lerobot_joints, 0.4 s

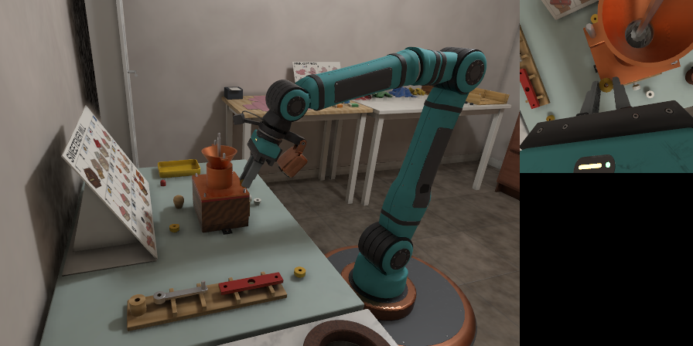R joints 7 -17 119 -6 54 -166, 562 -77 132, 40 -13 -91, -31 -95 0, 23. Base. Camera 957 650 506, -47 -79 -39, -87 50 4
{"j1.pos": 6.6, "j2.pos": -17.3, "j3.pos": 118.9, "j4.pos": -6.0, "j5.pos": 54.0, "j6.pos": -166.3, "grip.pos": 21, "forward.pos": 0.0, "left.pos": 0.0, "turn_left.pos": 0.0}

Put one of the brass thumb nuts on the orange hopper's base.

{"j1.pos": 6.7, "j2.pos": -17.2, "j3.pos": 119.9, "j4.pos": -5.2, "j5.pos": 52.7, "j6.pos": -167.1, "grip.pos": 13, "forward.pos": 0.0, "left.pos": 0.0, "turn_left.pos": 0.0}
